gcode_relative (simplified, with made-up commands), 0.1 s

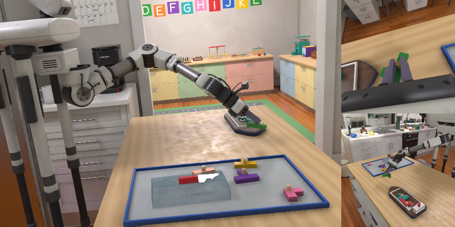R 955 -34 108, 75 -2 -67, -2 -100 1, 13. Base. Camera 639 -1359 525, -2 97 -26, 100 0 -9

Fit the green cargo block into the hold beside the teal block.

G91 G1 X-0.2 Y28.8 Z-0.6 A0.3 B-0.9 C5.0 S0.0
